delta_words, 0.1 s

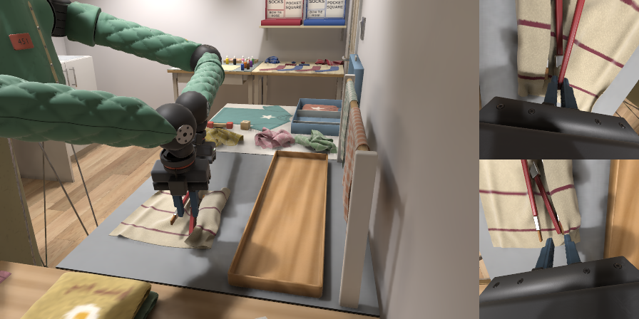R -117 417 732, 5 98 21, 100 -3 -8, 21. L -126 450 917, -2 100 -9, -99 0 17, 8. Base. Camera 494, 0 38 93, 100 1 0

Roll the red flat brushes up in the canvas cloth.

R right 0 L left 2 down 3 away 1 tipaway 1 cw 4 tipright 1 close 2 B500500500
